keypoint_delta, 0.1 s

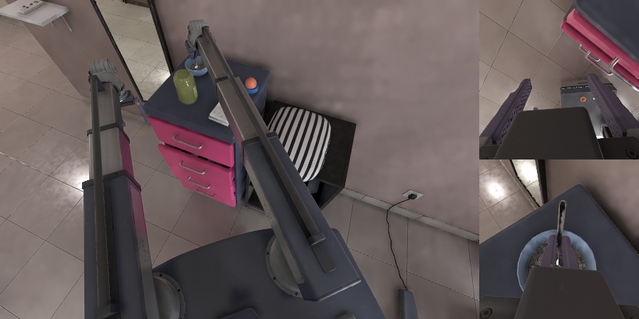R -221 639 974, -27 80 53, 89 0 46, 6. L -432 685 605, 0 100 0, 95 0 30, 80. Camera 702, 0 85 52, 100 0 0

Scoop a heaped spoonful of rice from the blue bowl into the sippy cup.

R507499489502498506493498501 L500500500500500500500500500
